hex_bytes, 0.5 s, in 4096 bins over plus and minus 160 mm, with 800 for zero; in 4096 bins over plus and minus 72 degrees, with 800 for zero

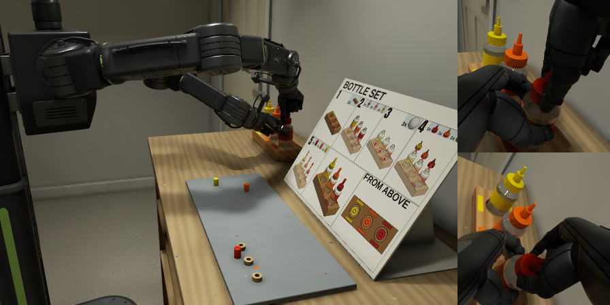R 170 287 1127, 0 100 -1, 42 1 91, 15, tips 12 20 104, 13 57 105, 5 37 58, -8 34 51, -17 33 46. L 170 327 1126, 82 57 -1, -1 0 -100, 38, tips 13 -14 104, 21 -64 105, 6 -65 105, -8 -36 47, -18 -35 42. Base. Camera 406, 0 33 94, 100 0 0

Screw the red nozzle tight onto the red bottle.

7F980C8047FC804BFAFEF80080C7EE7FF7F37F38008057E28027FE7E47F980E7E2800800800800800800B76800800800800800800800800800800800800800800800800800800
